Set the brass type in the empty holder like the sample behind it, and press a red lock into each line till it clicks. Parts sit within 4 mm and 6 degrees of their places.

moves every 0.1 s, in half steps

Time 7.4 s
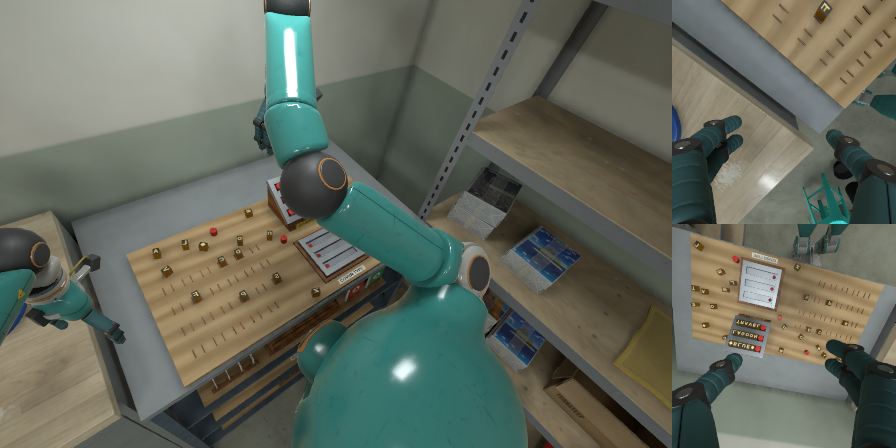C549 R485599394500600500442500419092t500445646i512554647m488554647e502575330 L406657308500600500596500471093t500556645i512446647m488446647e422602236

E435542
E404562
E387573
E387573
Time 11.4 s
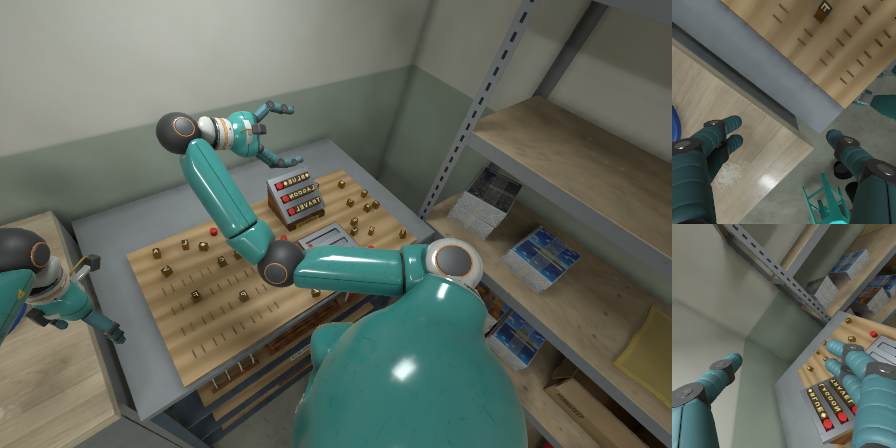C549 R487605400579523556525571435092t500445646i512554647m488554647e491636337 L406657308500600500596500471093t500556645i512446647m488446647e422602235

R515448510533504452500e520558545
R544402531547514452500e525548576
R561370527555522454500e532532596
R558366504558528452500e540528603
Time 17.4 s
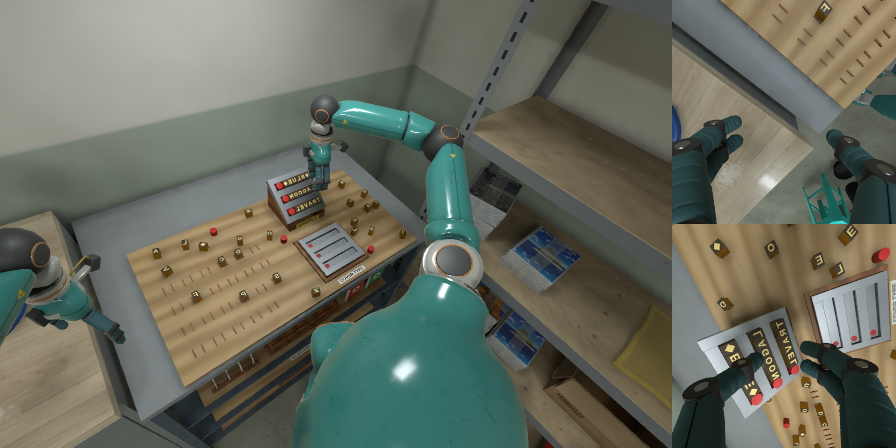C549 R506661431500600499541499409038t500470646i512525647m488525647e578603409 L406657308500600500596500471093t500556645i512446647m488446647e422602236

R561534594502492500500t500504500i500499500m500499500
R561534594502492500500
R561534594502494500500t500503500
R559540594500494500500
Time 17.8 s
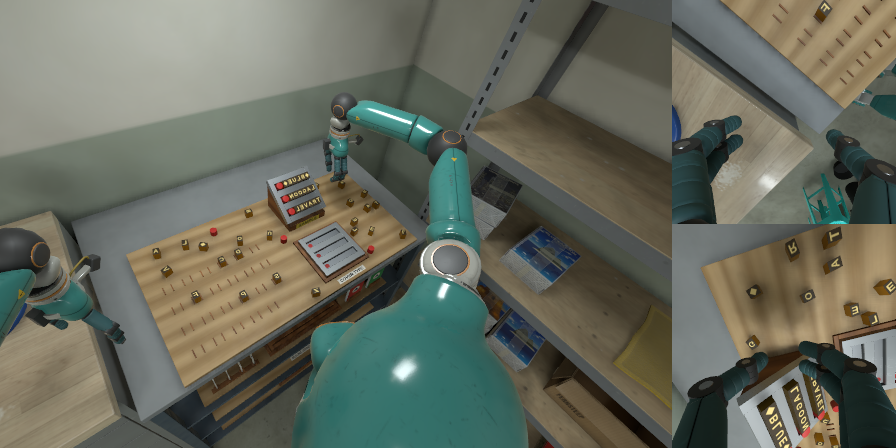C549 R519669452500600500546500411033t500474646i512524647m488524647e582607410 L406657308500600500596500471093t500556645i512446647m488446647e422601235

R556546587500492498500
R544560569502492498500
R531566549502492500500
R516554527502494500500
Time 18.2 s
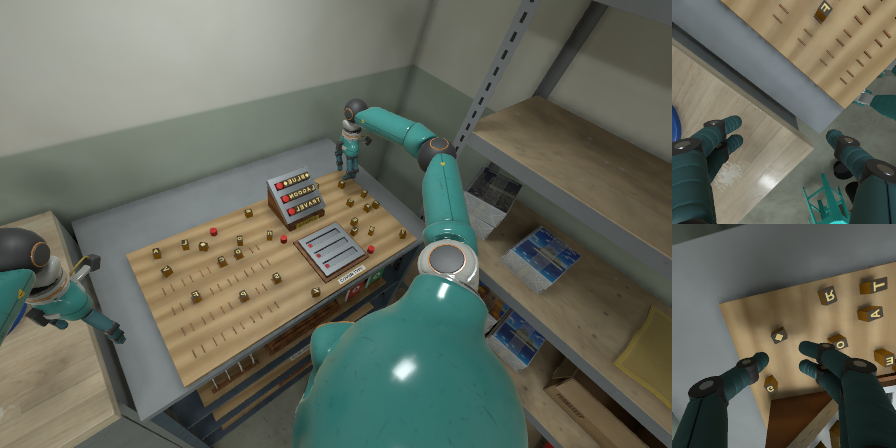C549 R529682468500600499551499414033t500475646i512524647m488524647e578614411 L406657308500600500596500471093t500556645i512446647m488446647e422602236

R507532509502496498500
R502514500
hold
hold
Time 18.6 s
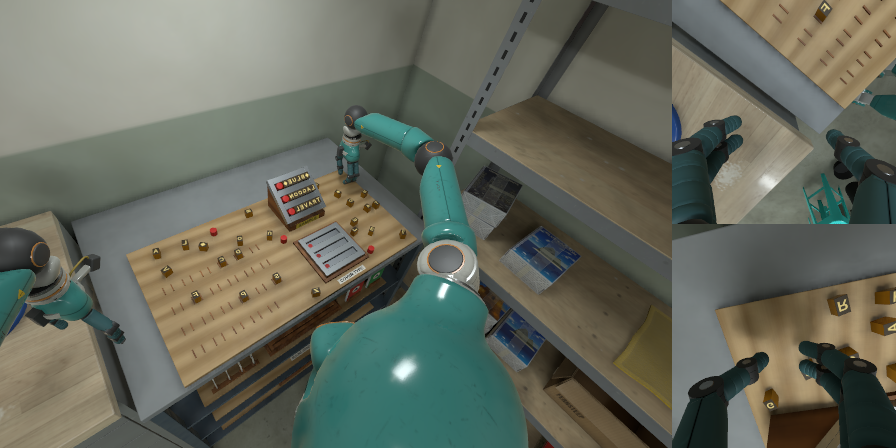C549 R530686469500600500552500415033t500475646i512524647m488524647e577616411 L406657308500600500596500471093t500556645i512446647m488446647e422601235

hold
R479500507500508500500
R459500516500516500500
R451502519500524500500
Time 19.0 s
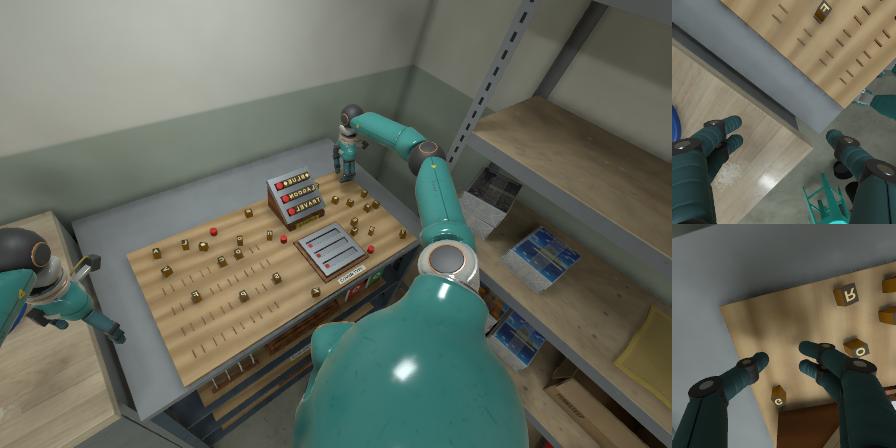C549 R526686470501600500547500412033t500475646i512524647m488524647e571618412 L406657308500600500596500471093t500556645i512446647m488446647e422601236

R453502517500528500500
R461500515500524500500
R472500510502518500500
R485500504
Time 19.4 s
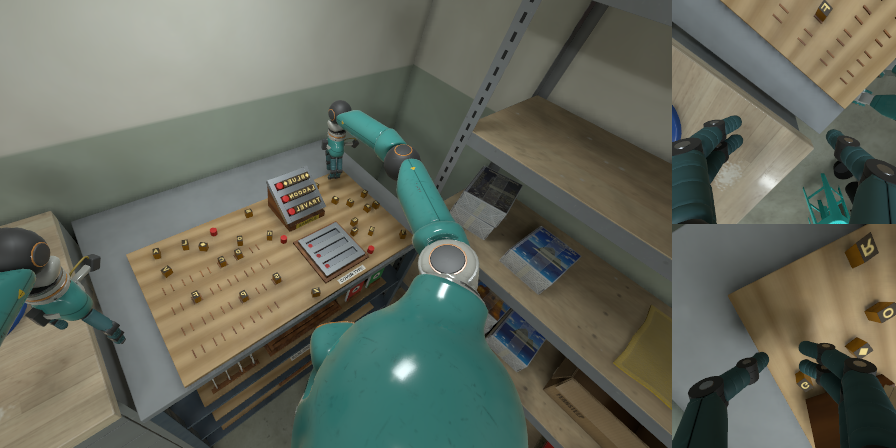C549 R517686474500600500530500405033t500475646i512524647m488524647e557621411 L406657308500600500596500471093t500556645i512446647m488446647e422601236

R496500501500502500500
hold
hold
R502490484
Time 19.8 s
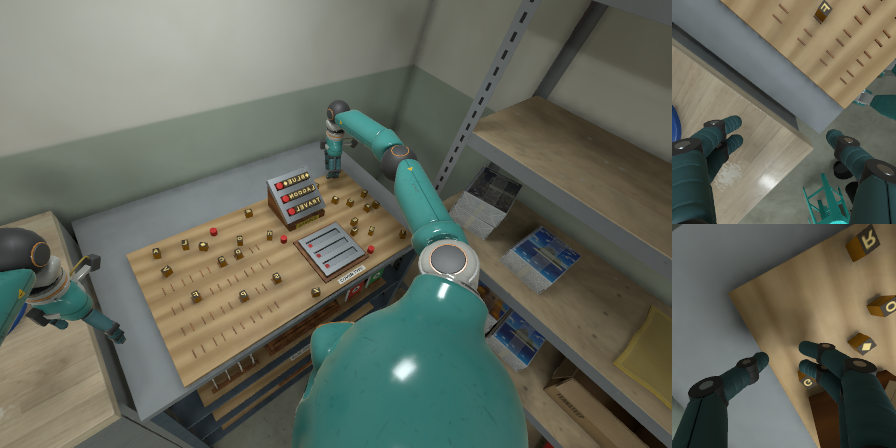C549 R516686474500600500529500404033t500475646i512524647m488524647e556621411 L406657308500600500596500471093t500556645i512446647m488446647e422601236

R507480467500498500500e566464508
R514482447500492500500
R514492429500484502500
R514496421500476502500
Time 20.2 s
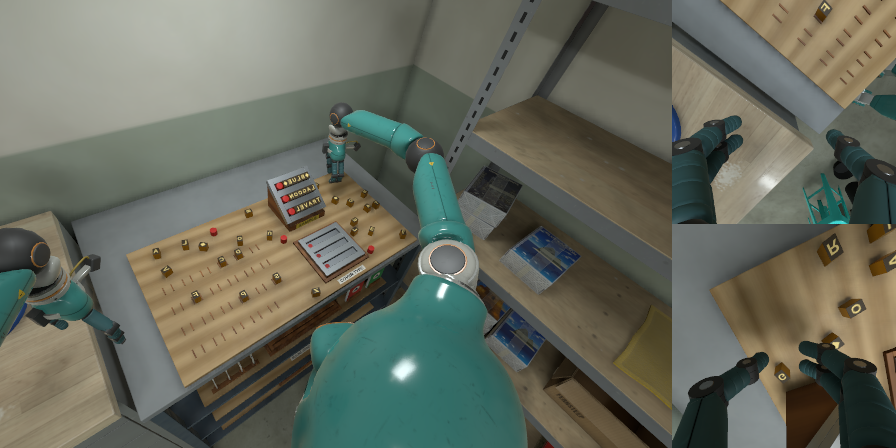C549 R519683463500600501535500406033t500475646i512524647m488524647e573614412 L406657308500600500596500471093t500556645i512446647m488446647e422602235

R515506413498466500500
R513512423498464500500
R509516453498470500500
R503516478498480500500
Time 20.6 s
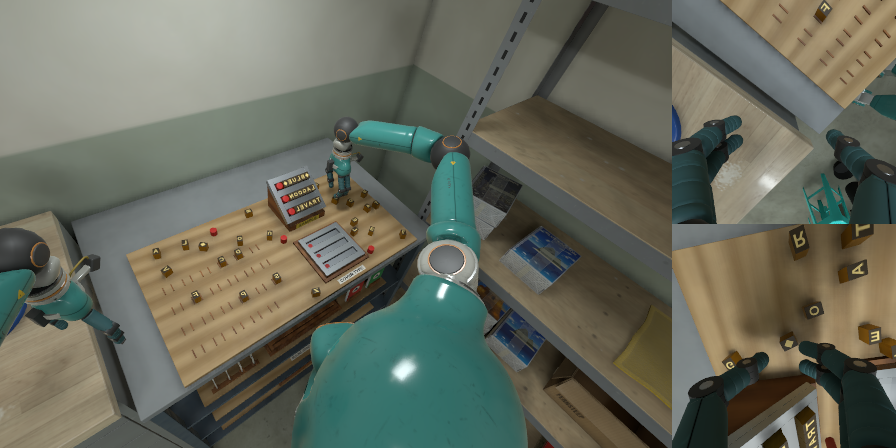C549 R522685447500600500557500418033t500475646i512524647m488524647e585610410 L406657308500600500596500471093t500556645i512446647m488446647e422602235

R499508494498490500500
hold
R500500500500500500500
hold
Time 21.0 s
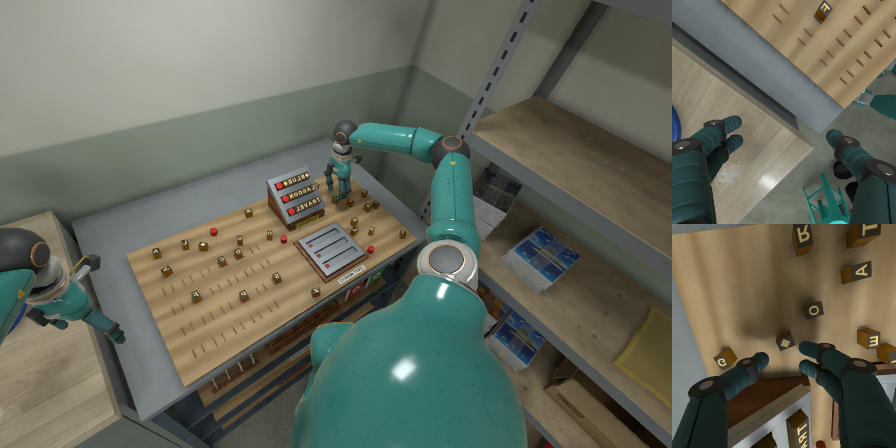C549 R522686447500600500560500420033t500475646i512524647m488524647e585610410 L406657308500600500596500471093t500556645i512446647m488446647e422602236

hold
R504518501t500508500i500492500m500492500
R506536499t500502500i500498500m500498500
R504538499t500505499i500496499m500496499
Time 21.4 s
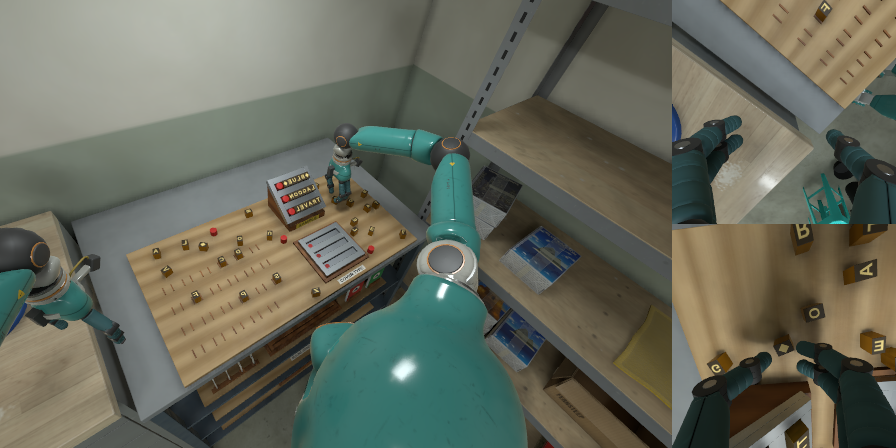C549 R523690446500600500560500420024t500479646i512520647m488520647e586611410 L406657308500600500596500471093t500556645i512446647m488446647e422602235

R500526500t500506500i500494500m500494500
R498514500t500505500i500495500m500495500
Rt500504500i500496500m500496500
R500500500t500501499i500499499m500499499
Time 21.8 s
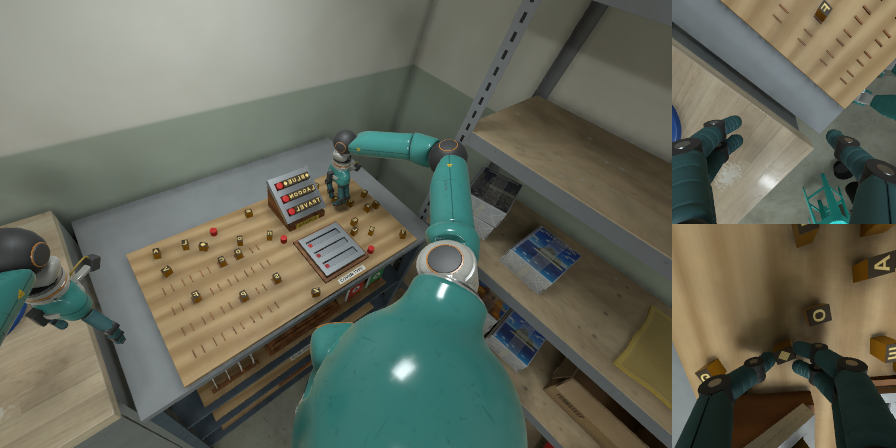C549 R523694446500600500560500420017t500482646i512517647m488516647e585613410 L406657308500600500596500471093t500556645i512446647m488446647e422602235

Rt500504498i500496498m500498499
Rt500507497i500494498m500496498
R500500500t500508497i500493498m500495498
Rm500496499
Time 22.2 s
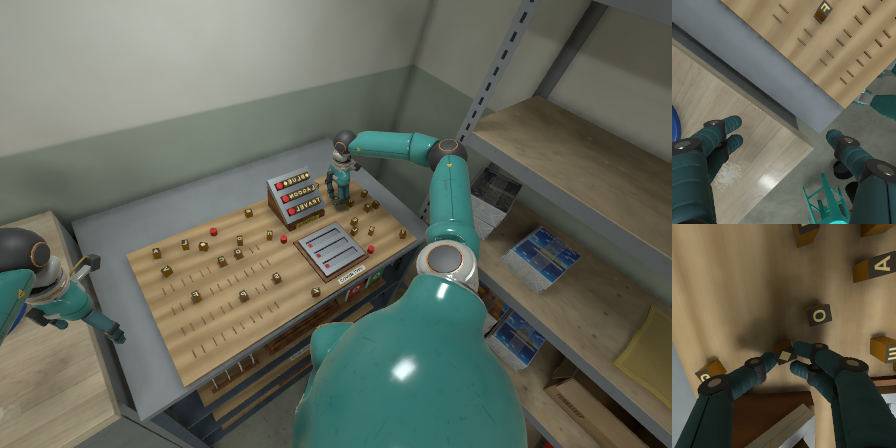C549 R523694446500600500560500420014t500484645i512517647m488513645e585613410 L406657308500600500596500471093t500556645i512446647m488446647e422602235

R500498500i500492498
R500488500i500491497
R500476498m500499500
R499460492
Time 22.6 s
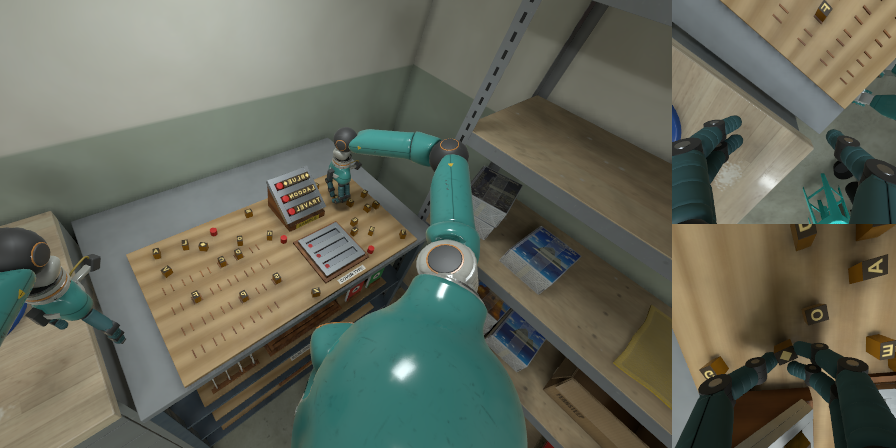C549 R523691446500600500560500420012t500485644i512518647m488511645e586612410 L406657308500600500596500471093t500556645i512446647m488446647e422602235

R497452479
R497454449502506502500
R495462421505516505500
R498478405507522507500
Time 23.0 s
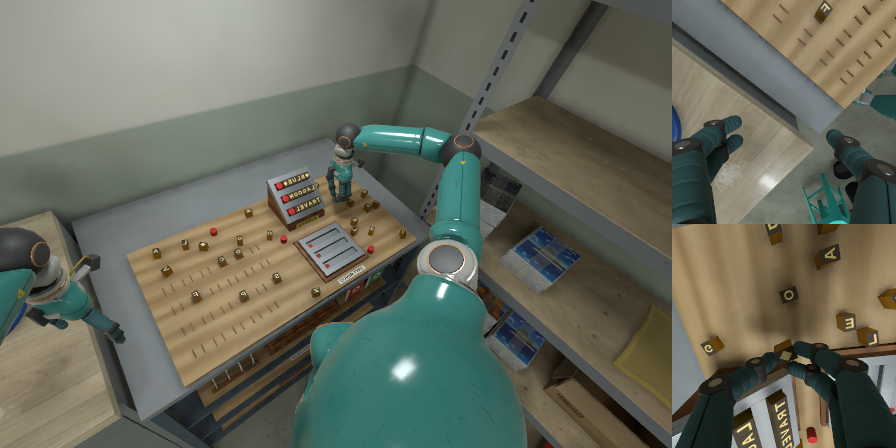C549 R522682436498600502555503417012t500485644i512518647m488510645e592607407 L406657308500600500596500471093t500556645i512446647m488446647e422602236

R497492398509526509500
R495500398508530511500
R494506404506528511500
R497510427505522509500
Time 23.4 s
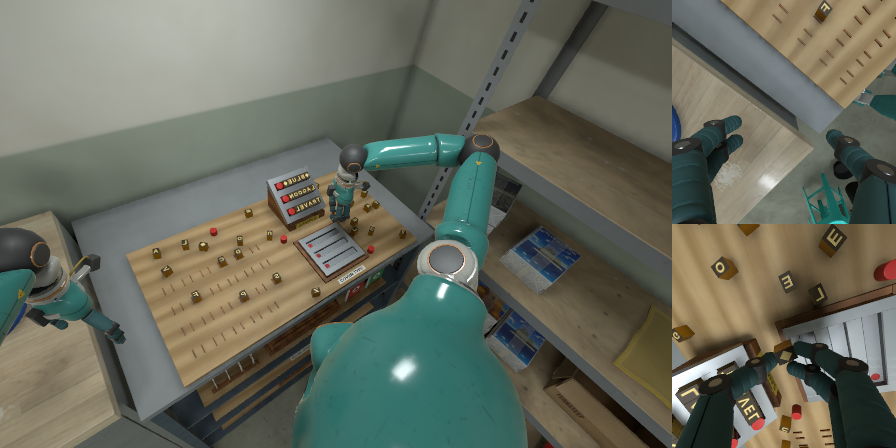C549 R522681414492599510537513408012t500485644i512518647m488510645e599603404 L406657308500600500596500471093t500556645i512446647m488446647e422602236

R498512455503518507500
R499514482
R501516496
R500510500
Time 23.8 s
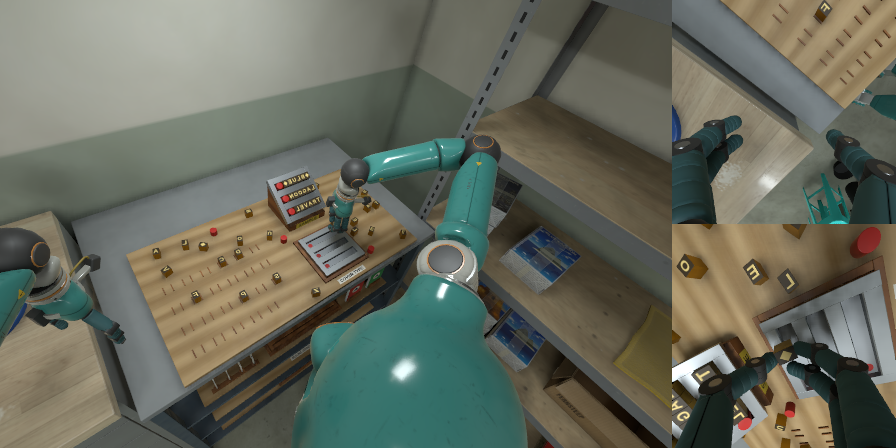C549 R522684408490599513529515405012t500485644i512518647m488510645e599604404 L406657308500600500596500471093t500556645i512446647m488446647e422602236

hold
hold
hold
R510508503
R515516508500498500500
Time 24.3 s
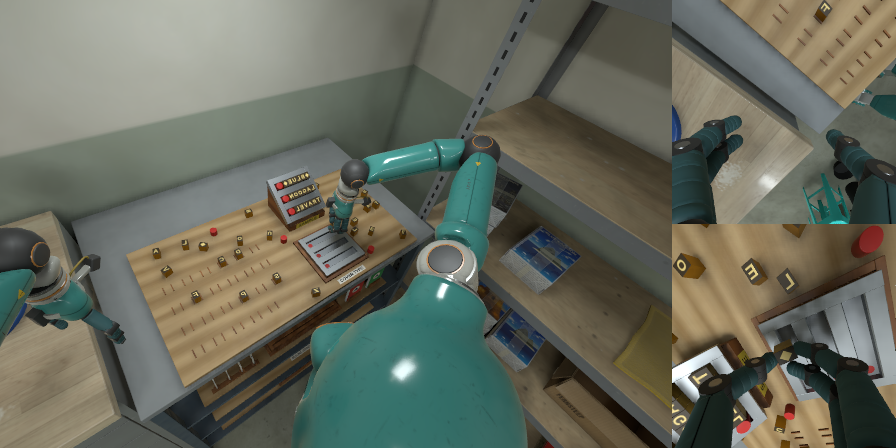C549 R522685408490599512529515405012t500485644i512518647m488510645e600604404 L406657308500600500596500471093t500556645i512446647m488446647e422602236

R511518506
R504516501t500505499i500490497
R503512496
R503510496
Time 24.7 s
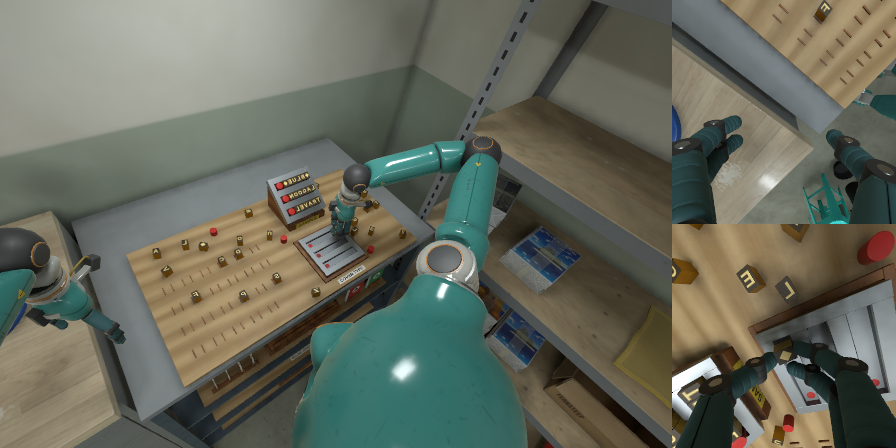C549 R524689409490599512530515406012t500485645i512517647m488510645e600604404 L406657308500600500596500471093t500556645i512446647m488446647e422602235

R504508503495500495500
R503508507489500490500t500507498m500499500
R501508508486500488500e478504509
R501506508485500490500t500506498i500493497e479504507
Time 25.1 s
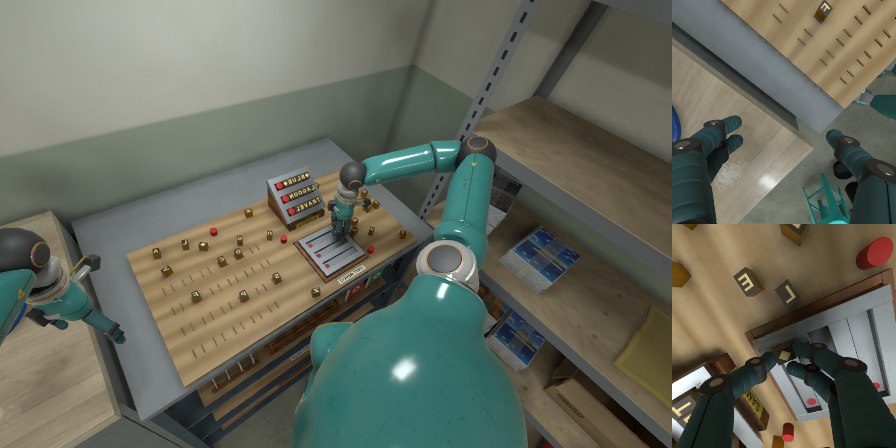C549 R524691410496600506530507405012t500484645i512517647m488510645e597605405 L406657308500600500596500471093t500556645i512446647m488446647e422602236

R501504504489500492500t500502499i500497499e485502506
R500504502493500495500t500499500i500501500m500502500
Rt500498500i500502500m500503500
R500500500500500498500t500497500i500503500m500505500
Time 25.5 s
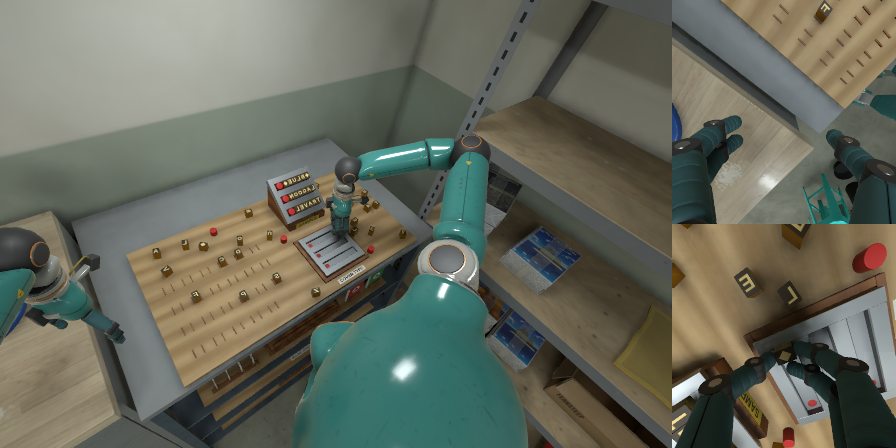C549 R524691410500600500531500405015t500483646i512518647m488510644e595606406 L406657308500600500596500471093t500556645i512446647m488446647e422601235

R500490498t500495500i500504500m500505500
R498478498i500503500m500506501
R500466500t500495500i500504500m500509502
R496460497t500496500m500508502
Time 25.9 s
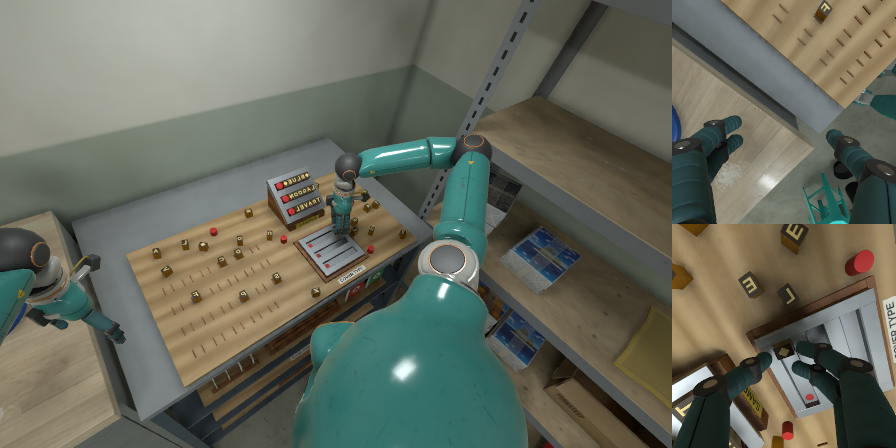C549 R524687410501600500531500405025t500478646i512522647m488517645e596605406 L406657308500600500596500471093t500556645i512446647m488446647e422601236

R470470483m500506501
R442486467500502500500m500504501
R418498452498516500500m500502500
R403500441500532502500
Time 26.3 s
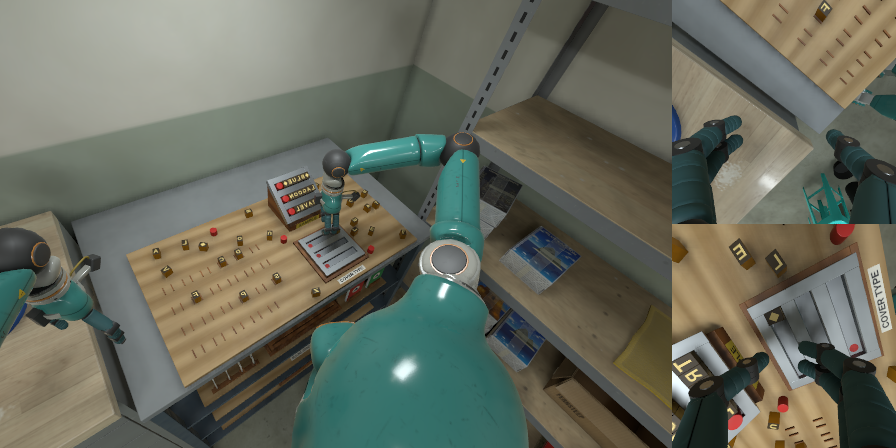C549 R513683403501600500526500403031t500475646i512524647m488523647e586607409 L406657308500600500596500471093t500556645i512446647m488446647e422601236

R398500439500546502500m500501500e396520517
R396500438500556500500e388514508
R392500448500560500500e385516499
R390498464500560502500e390514490
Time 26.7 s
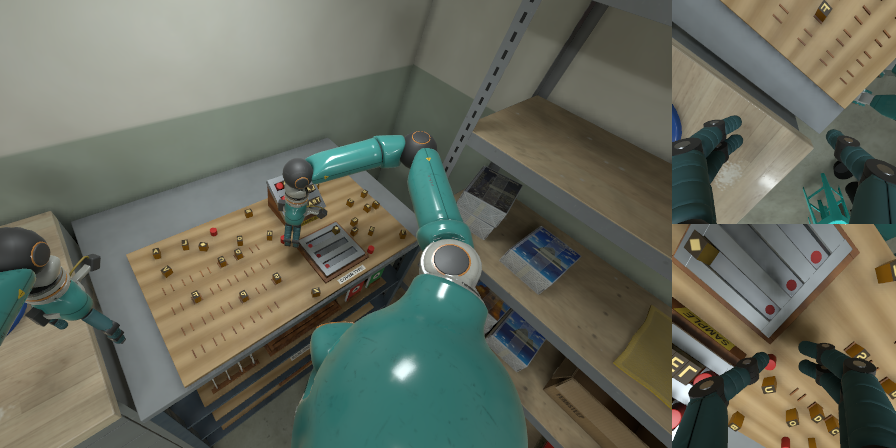C549 R490682391501600501487501401032t500475646i512524647m488524647e562611411 L406656308500600500596500471093t500556645i512446647m488446647e422601235

R393504499498562502500e399516483
R396498535500562502500
R408498563500560502500
R421502581500560500500
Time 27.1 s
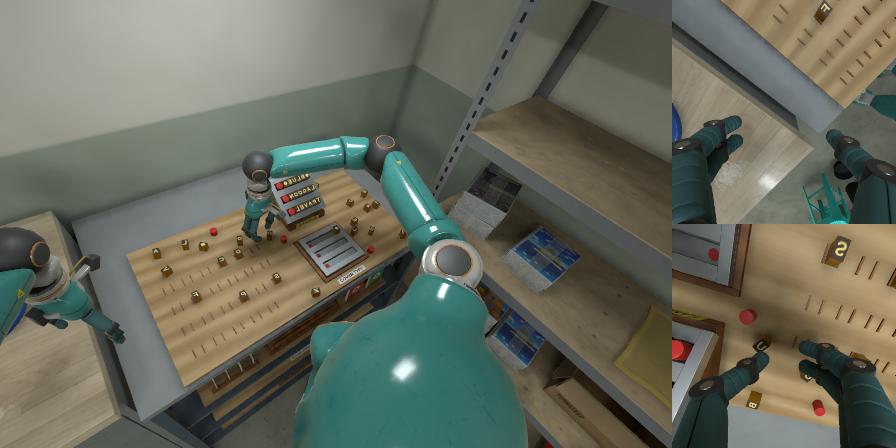C549 R467682396501600499443500418032t500475646i512524647m488524647e541614406 L406657308500600500596500471093t500556645i512446647m488446647e422602236

R430500591502558500500
R439500588502554502500
R459504589502554502500
R483506590502558502500
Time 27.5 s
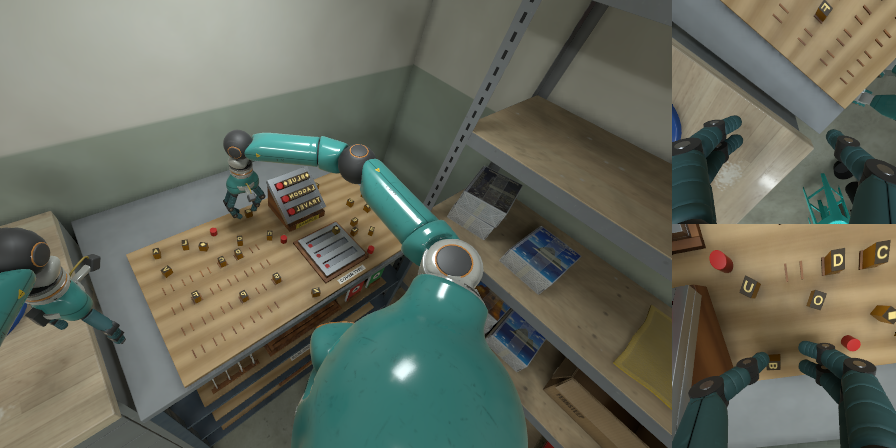C549 R453683415501600499414500449032t500475646i512524647m488524647e527618399 L406657308500600500596500471093t500556645i512446647m488446647e422602236

R500514569502552500500
R505520535502538500500
R504518513502522500500
hold
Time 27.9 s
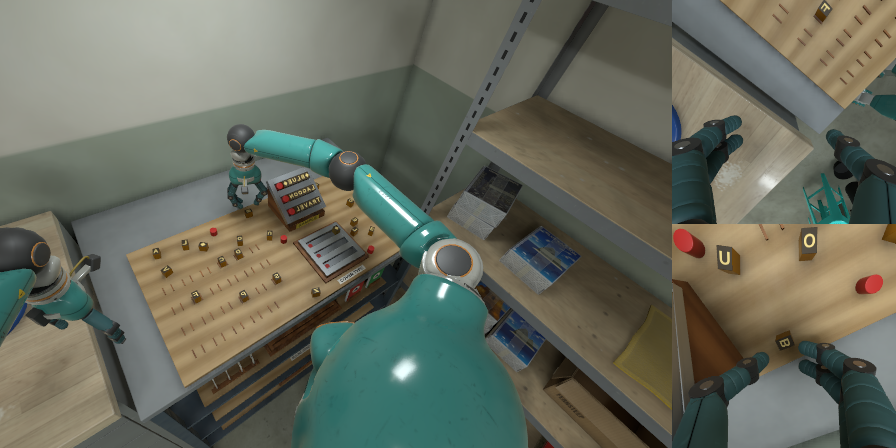C549 R453686424501600500403501477032t500475646i512524647m488524647e523621397 L406657308500600500596500471093t500556645i512446647m488446647e422602236

hold
R500518498500500500500t500502500i500498500m500498500
R499534496500502500500t500510500i500489500m500490500
R499536496t500503499i500497499m500498499
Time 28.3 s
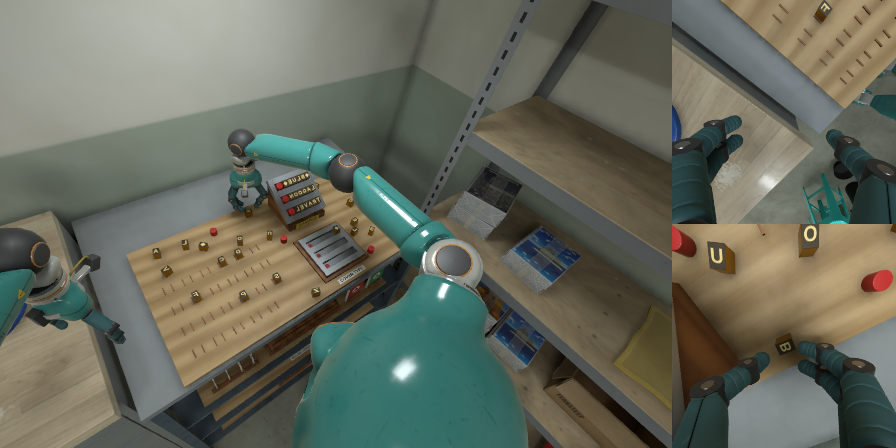C549 R453690423501600500402501478027t500477646i512522647m488522647e523623397 L406657308500600500596500471093t500556645i512446647m488446647e422602236

R498526498t500507498i500495498m500495499
R500514498t500505500i500499500m500495500
Rt500504501i500501501m500497501
Rt500497501i500502501m500497501
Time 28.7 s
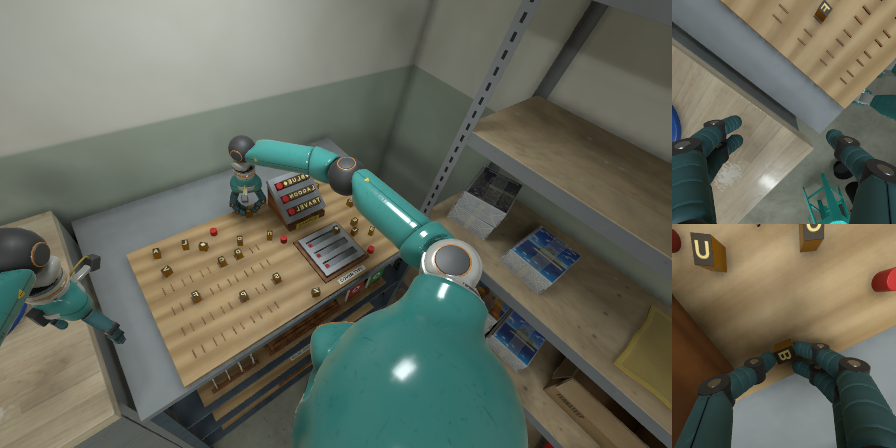C549 R453693423501600500402501478017t500483645i512519647m488516646e523624397 L406657308500600500596500471093t500556645i512446647m488446647e422602236

Rt500500499i500498499m500500499
Rt500504498i500495499m500498499
Rt500510497i500492498m500494498
Rt500510497i500492498
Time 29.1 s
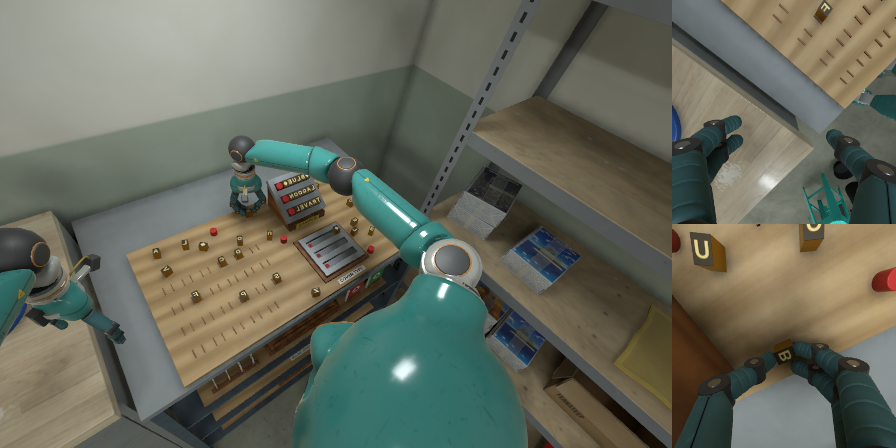C549 R453694423501600500402501478015t500484645i512518647m488514646e523624397 L406657308500600500596500471093t500556645i512446647m488446647e422602236

R500498500
R500488500t500506498i500491497
R500476500t500506498i500490497
R505460495m500499499
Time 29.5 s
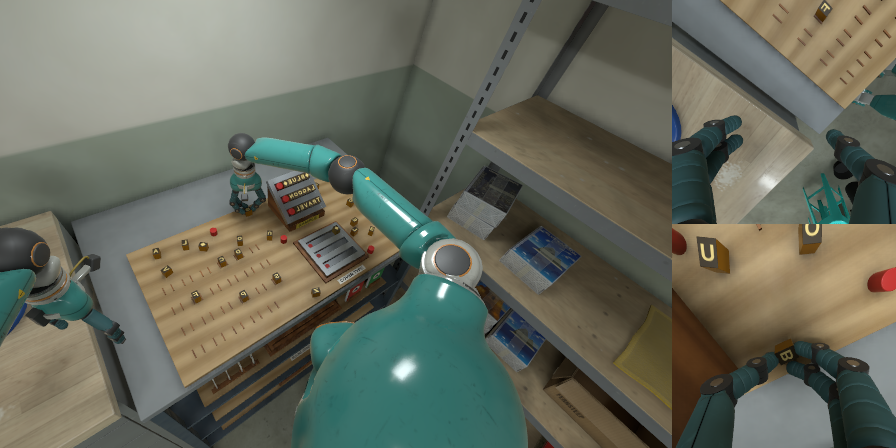C549 R453691423501600500402501478011t500486645i512519647m488510645e523623397 L406657308500600500596500471093t500556645i512446647m488446647e422602236

R512452484500498500500
R529458468500488502500
R546470450502476502500
R555476439502466500500
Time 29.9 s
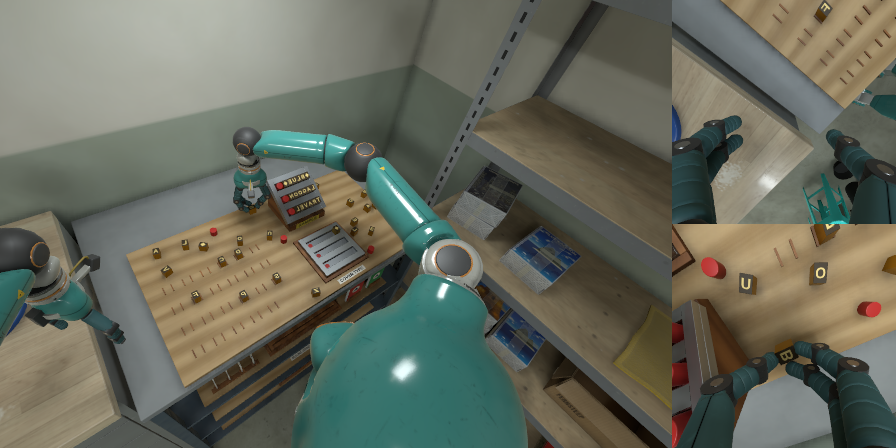C549 R460682416499600501405500469011t500486645i512519647m488509644e534616403 L406657308500600500596500471093t500556645i512446647m488446647e422602236

R563486428504450501500
R574496422506438501500
R584500421506432501500
R591500430506430501500e583478516
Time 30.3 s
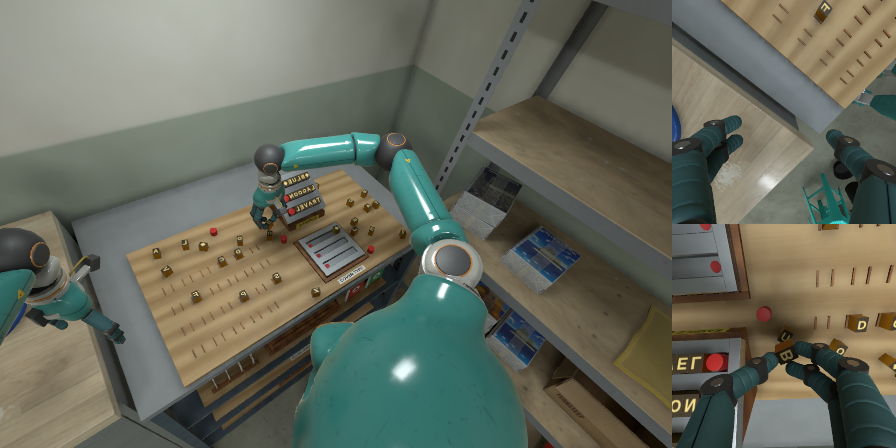C549 R476680400497600505427501432011t500486645i512519647m488509644e552612409 L406657308500600500596500471093t500556645i512446647m488446647e422602236

R601500456506428499500e593476512
R611500484507428497500
R613500515508430497500
R610500538511430496500
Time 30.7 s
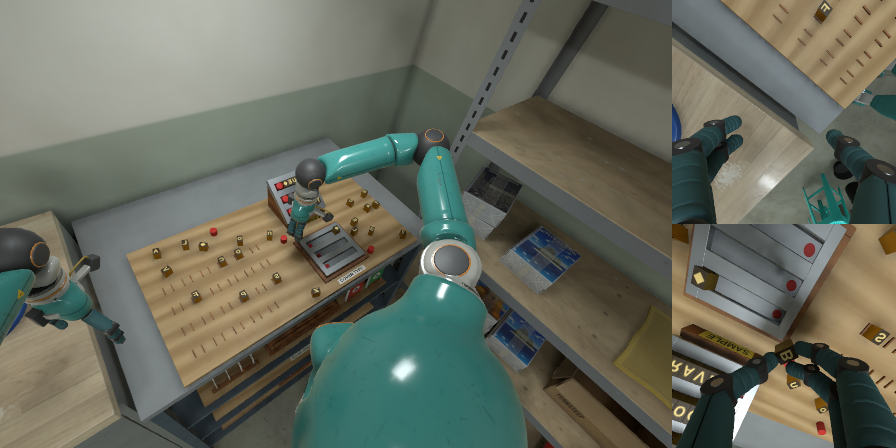C549 R500680396493599509472506404011t500486645i512519647m488509644e575607410 L406657308500600500596500471093t500556645i512446647m488446647e422602235

R602502547511430496500
R589506543509432495500
R562508529509446495500
R536514517507462495500
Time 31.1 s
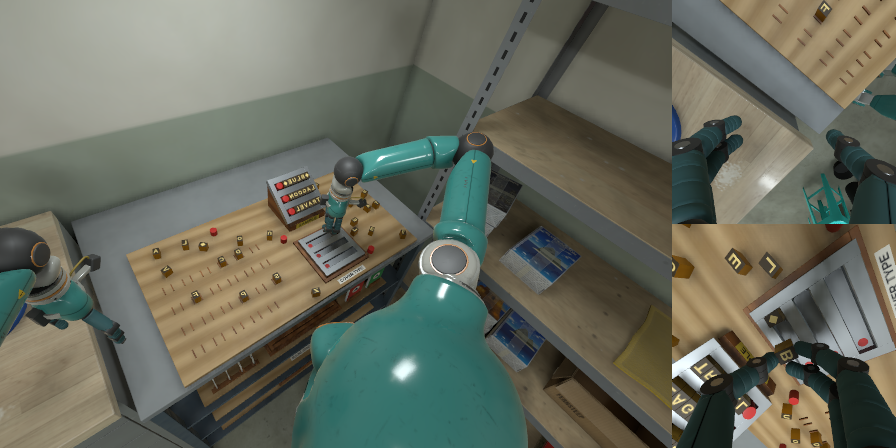C549 R518681405490599512520513403011t500486645i512519647m488509644e596603405 L406657308500600500596500471093t500556645i512446647m488446647e422602235

R515526508505480497500
R502534502
R498522500
R500506500
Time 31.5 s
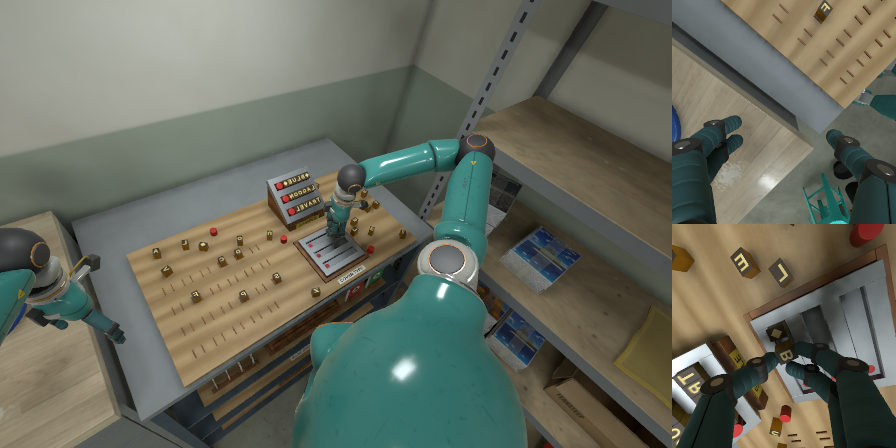C549 R520687406491599513529515405011t500486645i512519647m488509644e597604405 L406657308500600500596500471093t500556645i512446647m488446647e422602236

Ri500489496
hold
hold
R499504504500498500500
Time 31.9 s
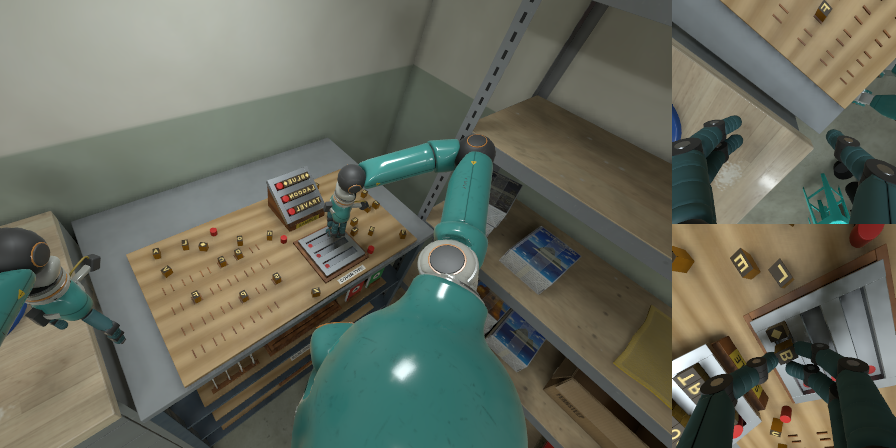C549 R520687406491599513529515405011t500486645i512518647m488509644e597604405 L406657308500600500596500471093t500556645i512446647m488446647e422602236

R501508504
R502510500500498500500
R502510498498500500500
R504510501493500495500
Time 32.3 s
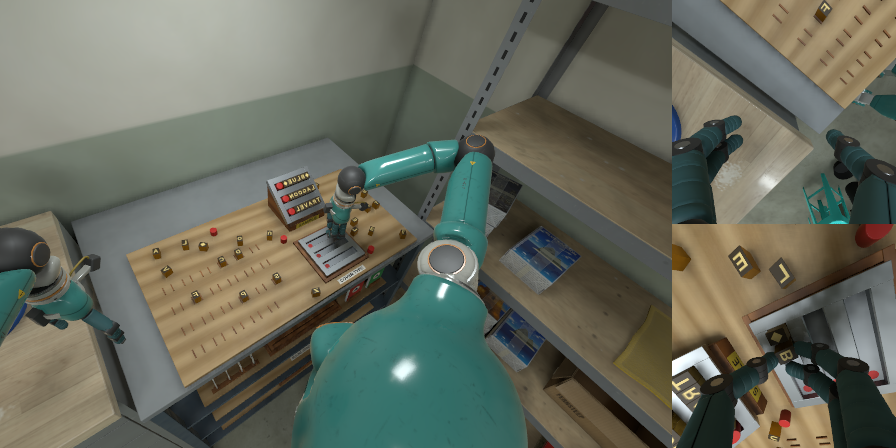C549 R521689406490599512530514406011t500486645i512518647m488509644e597605406 L406657308500600500596500471093t500556645i512446647m488446647e422602236

R503508507489500490500
R501506508487500490500
R501506508485500490500t500504499i500492498
R501504506489500492500t500501499i500498499
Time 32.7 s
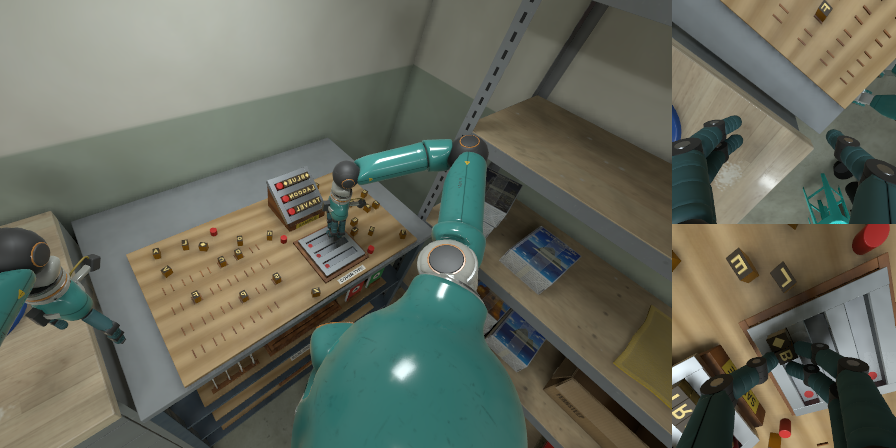C549 R521691408498600502531503405011t500486645i512518647m488509644e593606407 L406657308500600500596500471093t500556645i512446647m488446647e422602236

R500502502495500495500t500499500i500501500m500501500
Rt500498500i500502500m500503500
R500498500t500497500i500503500m500504500
R500488500t500495500i500504500m500506501
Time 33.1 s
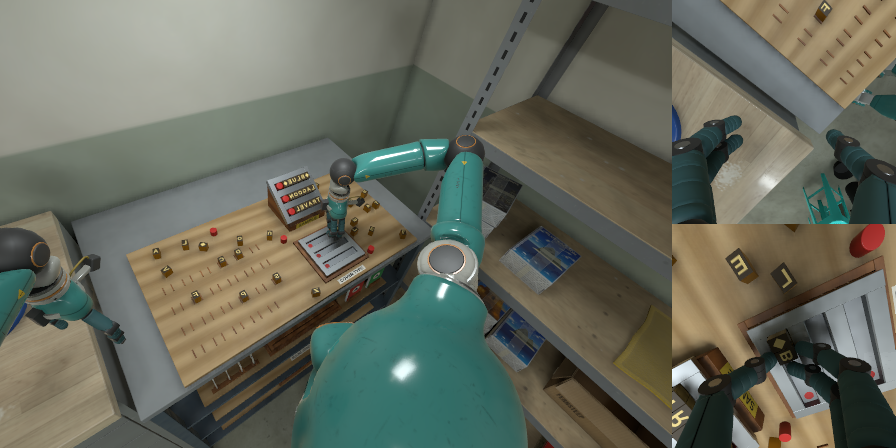C549 R521691408500600500531500405015t500483645i512521647m488511644e592607407 L406657308500600500596500471093t500556645i512446647m488446647e422602236

R500476500t500494500i500504500m500507501
R500466500t500493501m500510502
R502464500500504500500t500497501i500499500m500507502
R518480505498524500500t500499500
